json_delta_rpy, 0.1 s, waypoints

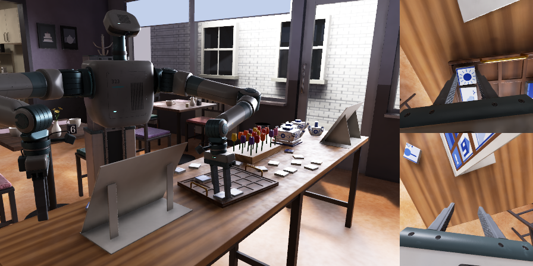R 541 -453 868, 0 0 -100, 97 -24 0, 68. L 596 163 774, 10 6 -99, -99 -5 -11, 51. Base. Camera 1429 -588 1276, -77 59 -23, 61 80 1

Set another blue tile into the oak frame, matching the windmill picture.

{"right": {"position": {"x": -0.6, "y": -0.2, "z": -0.2}, "rotation": {"roll": 0.3, "pitch": -0.2, "yaw": 0.6}}, "left": {"position": {"x": 0.1, "y": -0.7, "z": -4.8}, "rotation": {"roll": -2.0, "pitch": 3.9, "yaw": -0.1}, "grip": 0.33}, "base": {"forward": 0.5, "left": -0.4, "turn_left": 0.0}}
